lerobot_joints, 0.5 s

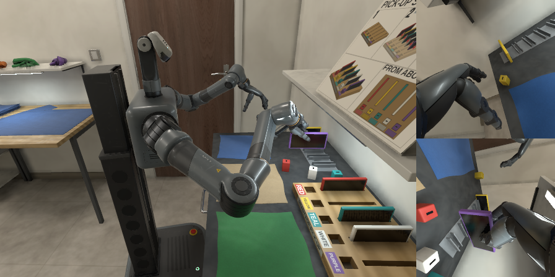R joints 45 56 -37 119 51 -56 -29, 640 -105 944, 70 -13 -71, 19 98 1, 6, tips 17 36 123, 24 58 125, 6 58 125, -14 42 56. L joints 29 59 -11 128 51 -96 45, 549 258 952, 0 0 -100, -100 0 0, 96, tips 17 13 122, 29 -106 123, 6 -107 125, -18 -107 121. Torso joints 520. Base. Camera 140 -881 1379, 11 89 -45, 99 -15 -5
{"right_j1.pos": 45.1, "right_j2.pos": 56.3, "right_j3.pos": -37.4, "right_j4.pos": 119.2, "right_j5.pos": 51.0, "right_j6.pos": -55.9, "right_j7.pos": -29.1, "right_grip.pos": 6, "right_thumb_x.pos": 16.7, "right_thumb_y.pos": 35.9, "right_thumb_z.pos": 123.4, "right_index_x.pos": 24.5, "right_index_y.pos": 58.2, "right_index_z.pos": 124.7, "right_middle_x.pos": 5.6, "right_middle_y.pos": 57.8, "right_middle_z.pos": 124.7, "right_ring_x.pos": -13.5, "right_ring_y.pos": 42.3, "right_ring_z.pos": 56.4, "left_j1.pos": 29.2, "left_j2.pos": 59.2, "left_j3.pos": -11.0, "left_j4.pos": 127.8, "left_j5.pos": 51.1, "left_j6.pos": -95.6, "left_j7.pos": 44.9, "left_grip.pos": 100, "left_thumb_x.pos": 16.9, "left_thumb_y.pos": 12.6, "left_thumb_z.pos": 122.0, "left_index_x.pos": 29.1, "left_index_y.pos": -106.0, "left_index_z.pos": 123.5, "left_middle_x.pos": 5.6, "left_middle_y.pos": -106.9, "left_middle_z.pos": 124.6, "left_ring_x.pos": -18.0, "left_ring_y.pos": -107.0, "left_ring_z.pos": 121.0, "t1.pos": 520.3, "forward.pos": 0.0, "left.pos": 0.0, "turn_left.pos": 0.0}

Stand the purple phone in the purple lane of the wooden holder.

{"right_j1.pos": 30.8, "right_j2.pos": 73.8, "right_j3.pos": -23.3, "right_j4.pos": 123.4, "right_j5.pos": 69.9, "right_j6.pos": -47.3, "right_j7.pos": -42.4, "right_grip.pos": 0, "right_thumb_x.pos": 21.7, "right_thumb_y.pos": 67.7, "right_thumb_z.pos": 107.7, "right_index_x.pos": 23.5, "right_index_y.pos": 41.9, "right_index_z.pos": 117.7, "right_middle_x.pos": 5.6, "right_middle_y.pos": 41.3, "right_middle_z.pos": 116.1, "right_ring_x.pos": -13.4, "right_ring_y.pos": 42.3, "right_ring_z.pos": 56.3, "left_j1.pos": 29.2, "left_j2.pos": 59.2, "left_j3.pos": -11.0, "left_j4.pos": 127.8, "left_j5.pos": 51.0, "left_j6.pos": -95.6, "left_j7.pos": 44.9, "left_grip.pos": 100, "left_thumb_x.pos": 16.8, "left_thumb_y.pos": 12.6, "left_thumb_z.pos": 122.0, "left_index_x.pos": 29.1, "left_index_y.pos": -105.9, "left_index_z.pos": 123.5, "left_middle_x.pos": 5.6, "left_middle_y.pos": -106.9, "left_middle_z.pos": 124.6, "left_ring_x.pos": -18.0, "left_ring_y.pos": -107.0, "left_ring_z.pos": 121.0, "t1.pos": 520.4, "forward.pos": 0.0, "left.pos": 0.0, "turn_left.pos": 0.0}
